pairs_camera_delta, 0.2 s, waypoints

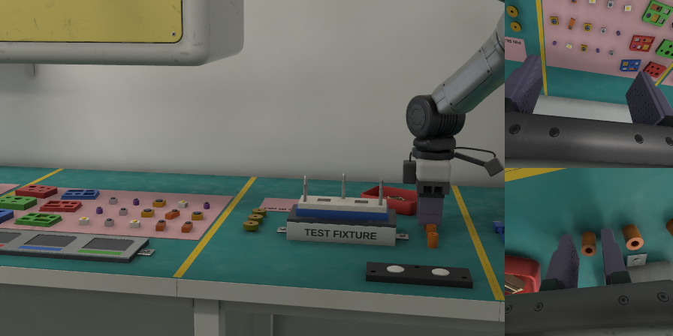R 305 82 1184, 0 98 22, -18 22 -96, 28. L -195 -186 1148, 0 98 22, -98 -4 17, 94. Base. Camera 369, 0 -97 -22

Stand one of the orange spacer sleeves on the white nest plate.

R: position x=+0 y=+6 z=+1 rotation rx=+0.0 ry=+0.1 rz=+0.0 | L: position x=+0 y=+0 z=+0 | base forward=+0 left=+0 turn_left=+0.0
